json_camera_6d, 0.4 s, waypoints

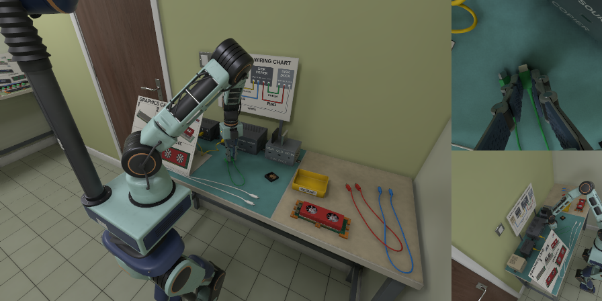R 30 30 1121, 3 83 56, 95 -20 24, 15. Base. Camera 1527, -2 -83 -56
{"arm": {"position": [0.030, 0.030, 1.121], "rotation": [-0.314, -0.525, 0.791, 0.949, -0.203, 0.242], "gripper": 0.015}, "base": [0.000, 0.000, 0.000]}

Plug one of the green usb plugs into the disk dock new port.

{"arm": {"position": [0.059, -0.007, 1.085], "rotation": [-0.154, -0.548, 0.822, 0.987, -0.122, 0.103], "gripper": 0.008}, "base": [0.000, 0.000, 0.000]}
